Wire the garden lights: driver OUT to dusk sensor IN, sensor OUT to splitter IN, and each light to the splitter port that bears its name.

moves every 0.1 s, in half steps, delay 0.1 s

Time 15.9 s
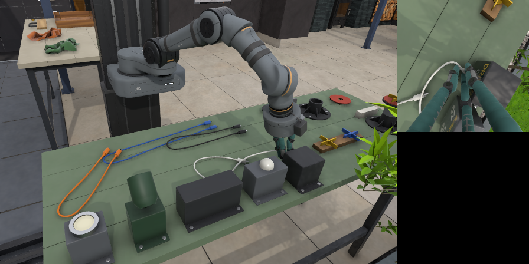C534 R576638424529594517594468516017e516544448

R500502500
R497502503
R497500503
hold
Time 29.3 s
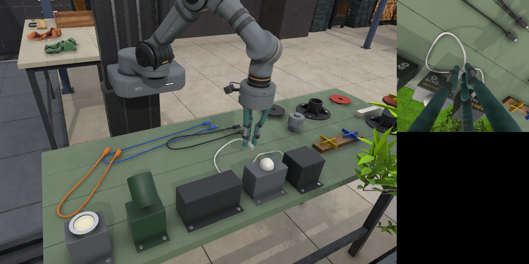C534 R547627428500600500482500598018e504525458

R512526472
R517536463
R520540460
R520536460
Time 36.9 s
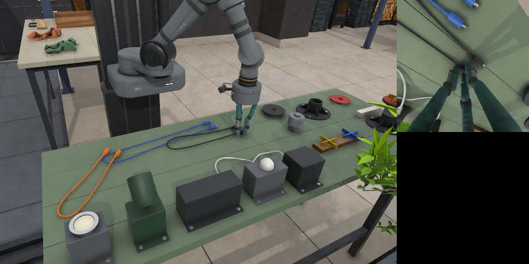C534 R546643467500600500469500595018e512522477

R497466495500504500500
R484442477500520500500
R470430452500538500500
R455450420502558501500
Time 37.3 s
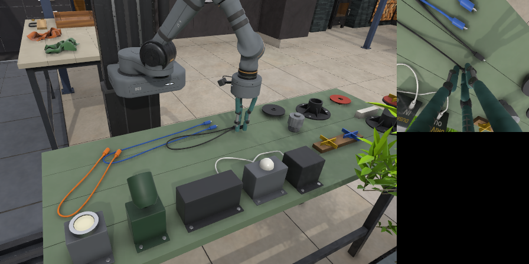C534 R544634464501600500479501598018e506518477

R442478399502574501500
R439494395500584500500
R442498400500586500500
R443500402499584502500
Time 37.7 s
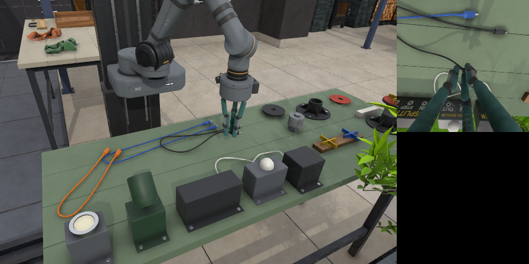C534 R532629442501600501536499593018e495516468

R443502402499582502500
R441502397498584501500
R441504395498582499500
R451514396498570499500
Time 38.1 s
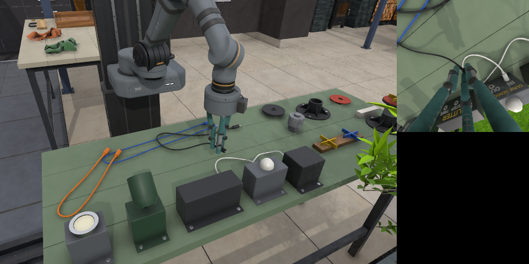C534 R519629420500600501585499553018e489518456

R466524402498554499500
R484526428498532501500
R495520459498512501500
R501510484
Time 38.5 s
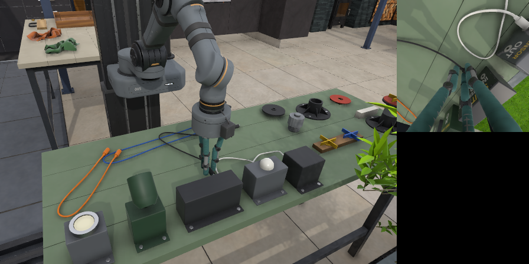C534 R513634402500600501598500520018e486525442

R501502496498500499500
hold
hold
hold
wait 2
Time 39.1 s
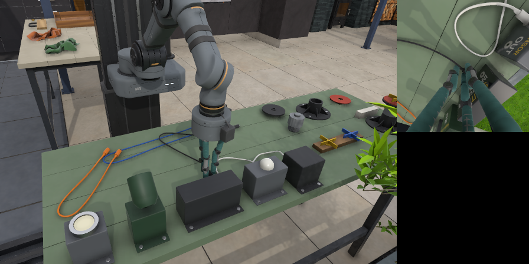C534 R513635401500600500598500520018e487527441

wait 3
R509508498
R516514494500498500500
R520514489
R520510483498498499500
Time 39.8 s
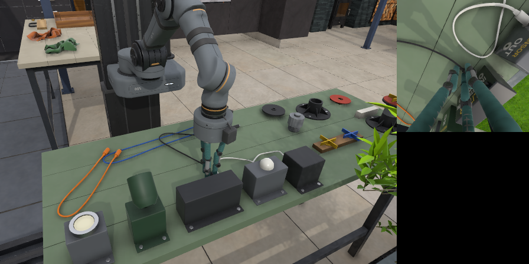C534 R515636400500600500598500521018e488528440

R515506484
R510500488501498498500
R505500489
R506500485
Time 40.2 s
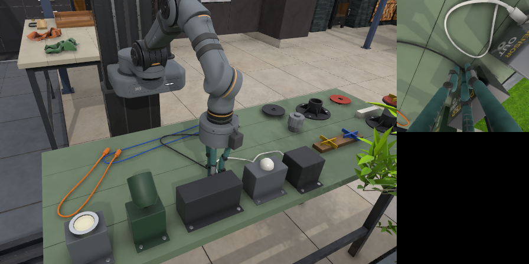C534 R518638397500600500598500522018e490531438

R511500478
R512500472496498499500
R516502467
R515502469
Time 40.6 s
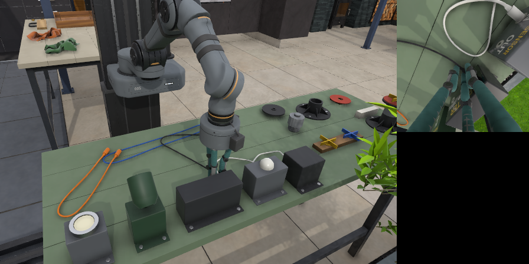C534 R518637396500600502598500522018e491534436

R508502488
R502502501
R499502504
hold
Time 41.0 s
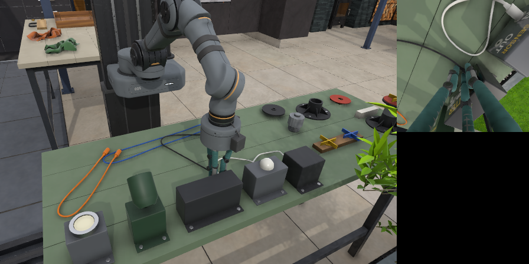C534 R519638395500600500598500522018e491533437

hold
R501500502502500501510
R501500502502500501509
hold
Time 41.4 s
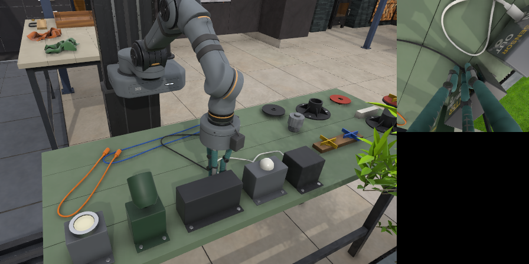C534 R519638395501600500597499522020e491533437

R499500502
hold
hold
hold
hold
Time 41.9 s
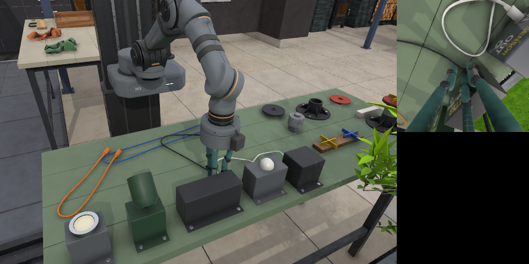C534 R519638396500600500597499522027e491533437

R495488509
R489476524500498500500
R483464551500484500500
R480458573500464500500
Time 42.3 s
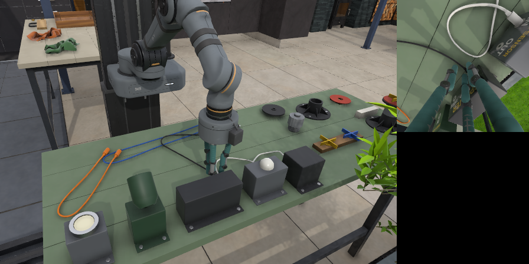C534 R517634399501600500597499525027e489530439

R498470585499442502500
R518488589499426502500
R529498584501418502500
R532500576502416501500
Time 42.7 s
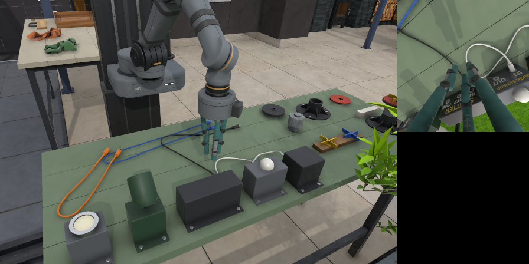C534 R518629418501600499575500566027e487519452

R530500567502416501500
R529500565502416501500
R529500563502416501500
R526500560502418501500
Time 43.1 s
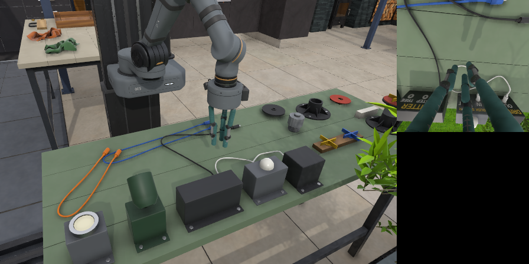C534 R525629433501600500520500598027e489516460

R524500559500418500500
R526500560500418500500
R527500562500418500500
R527500562502416501500
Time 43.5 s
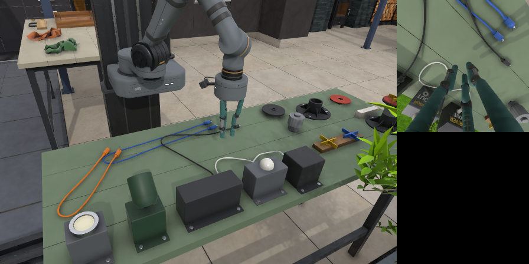C534 R529629444500600499465501594027e491515467

R527500562502416501500
R529500565500418500500
R530500569500418500500
R532502574500418500500
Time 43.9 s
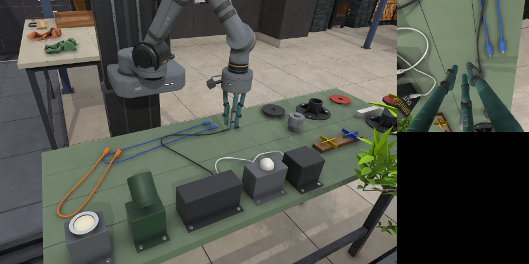C534 R536629461500600500412500547027e495514473

R534510575500424500500
R531516572500432500500
R522520554502452501500
R511522533502472499500
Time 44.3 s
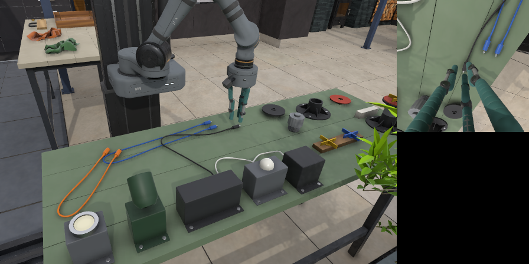C534 R543631476500600499400500493027e500515481

R505514512501488498500
R501504502
hold
hold
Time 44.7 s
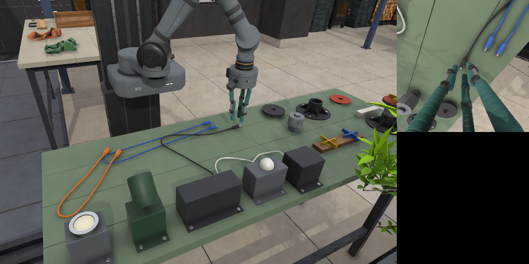C534 R544634479501600500401500485027e503517483

hold
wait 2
R493504496502500501513
R486512492502498501500
R481524488500496500500
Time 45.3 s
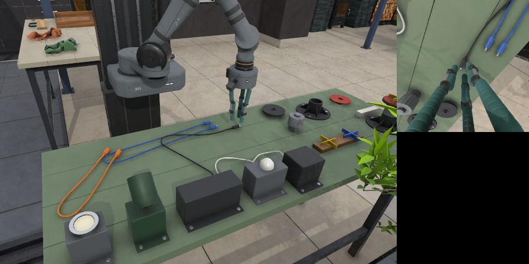C534 R543634479500600500401501485027e503517483

R478534489500494500500
R487532494
R497524497
R502518501
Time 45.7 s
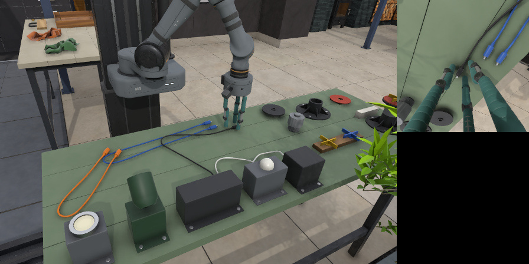C534 R540640477500600501402501482040e504519480

R501512502
R501506502
hold
hold
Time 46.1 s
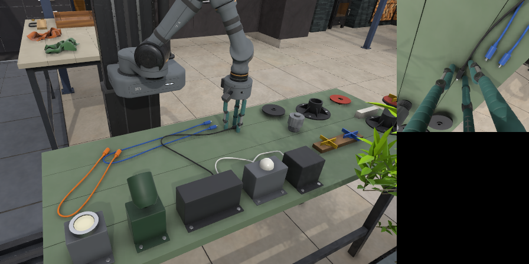C534 R540643477500600500402500482040e506520480

R499504502500500500460
hold
hold
R502502501
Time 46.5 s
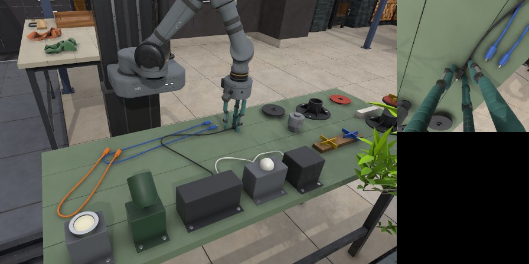C534 R540643477500600500402500481037e507520480

hold
hold
hold
hold
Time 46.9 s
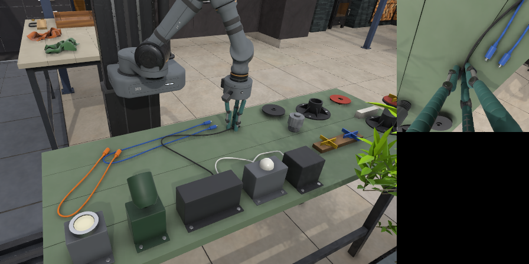C534 R540643477500600500402500481019e507520480

hold
hold
hold
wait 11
R500488500
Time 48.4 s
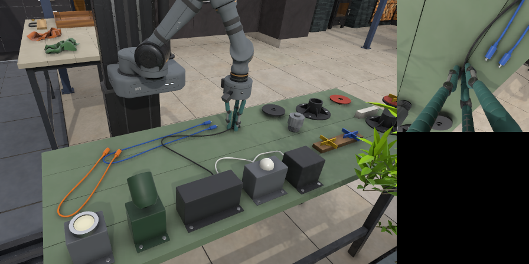C534 R540643477500600500402500482018e507520480

R499472496500502500500
R499448481500518500500
R501434463500536500500
R500448435500554500500
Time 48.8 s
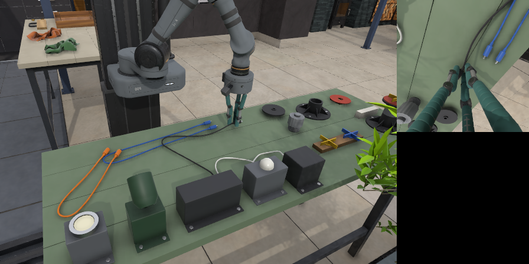C534 R540635474501600500400501491018e502517480

R502470415499570502500
R504488409502576501500
R503498413500576500500
R500500416498576499500
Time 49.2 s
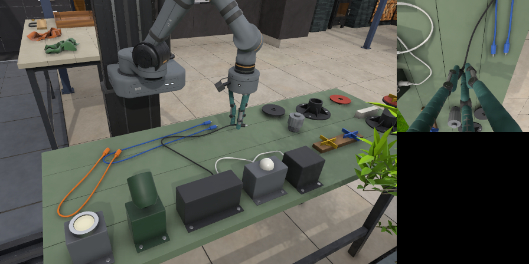C534 R541629456500600501409500542018e498516473

R502500417498576499500
R505504414500576500500
R506510410500574500500
R508516415498564499500
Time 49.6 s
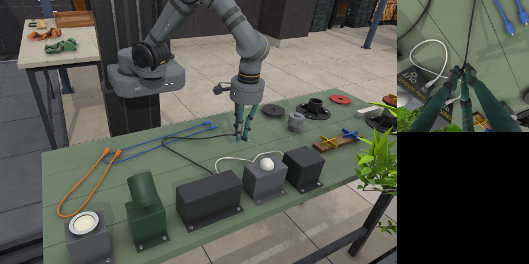C534 R541629438500600501448499586018e499520463

R507512448498534499500
hold
R499500502498500499500
hold
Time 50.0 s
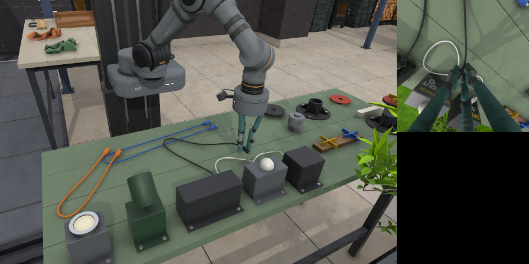C534 R542631428500600501469499595018e502525456

hold
hold
R500500500
hold
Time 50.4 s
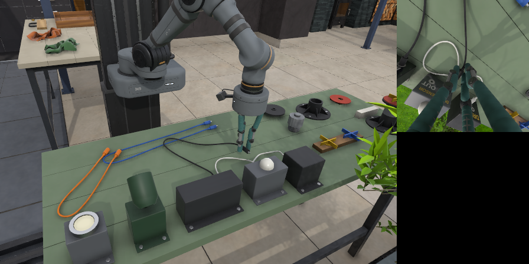C534 R542632428500600501469500595018e502525456

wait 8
R501500498
R502502492500504500500
R505506483500508500500
R508510471500514500500
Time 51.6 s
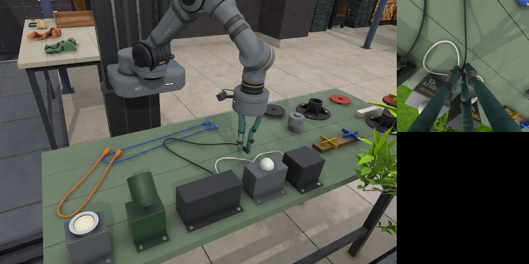C534 R542632428500600501470500595018e502525456

R509514461498518501500
R508512465498512501500
R506506481
hold
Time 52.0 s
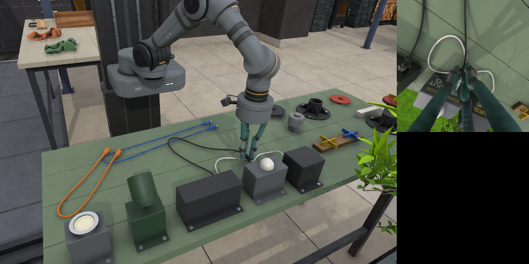C534 R544634421499600500480500598018e504530452

hold
R500500500
hold
R495502494
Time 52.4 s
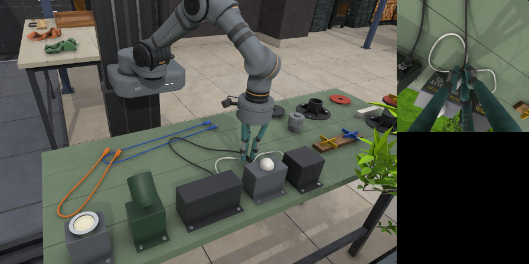C534 R545634420500600500480500598018e505530451

R489506486
R481510472
R475514459
R479512458
